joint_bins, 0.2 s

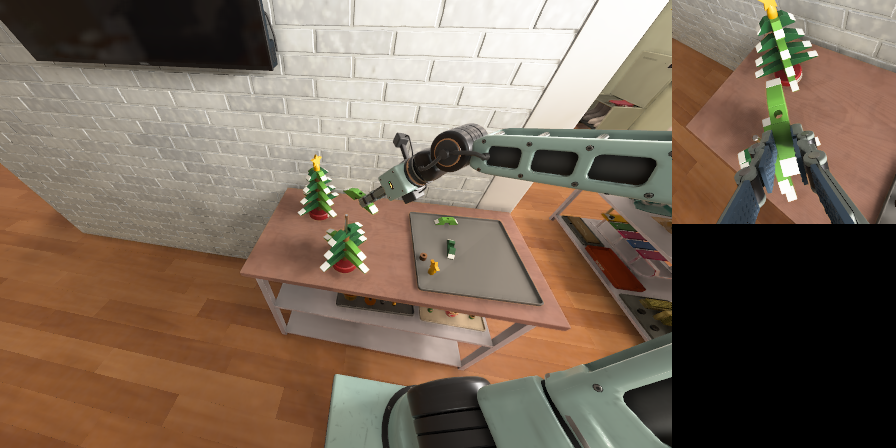R joints 77 43 102 124 138 -34 -1, 495 128 296, 43 46 -78, 71 -70 -3, 20. Torso joints 308. Base. Camera 1 146 687, 70 11 -71, 15 -99 0

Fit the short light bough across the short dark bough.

129 128 134 139 125 133 124 1 128 128 128 128
